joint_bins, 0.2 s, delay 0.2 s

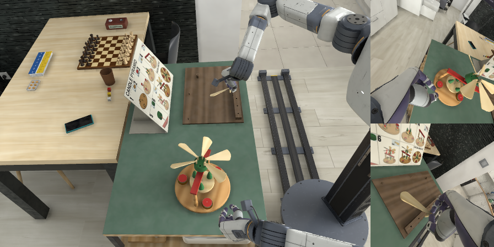R joints 87 76 -109 120 57 -104 132, 376 -456 207, -17 -1 -98, 2 -100 1, 0, tips 18 37 106, 19 54 108, 6 44 65, -10 42 58, -22 41 52. L joints 77 34 -102 78 110 -28 52, 621 37 194, -28 -77 -57, -91 3 41, 0, tips 15 -37 124, 16 -57 126, 6 -44 74, -10 -40 66, -22 -39 59. Torso joints 800. Base. Camera 810 367 1084, -16 -62 -77, -94 34 -9

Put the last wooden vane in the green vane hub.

132 105 134 123 129 127 117 0 128 128 128 128 128 128 128 128 128 128 128 128 128 128 128 128 128 128 128 128 128 129 0 128 128 128 128 128 128 128 128 128 128 128 128 128 128 128 128 128 128 128
